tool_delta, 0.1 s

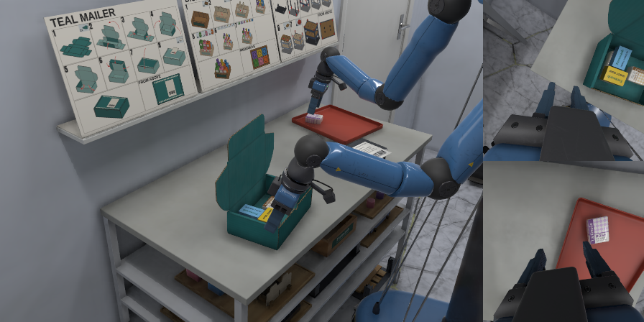R 300 732 1805, -20 98 8, 38 0 92, 74. L 81 685 945, -33 94 12, 34 0 94, 34. Base. Camera 840, 0 48 88, 100 0 0

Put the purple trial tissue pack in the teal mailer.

R508551505499500500500 L500500500
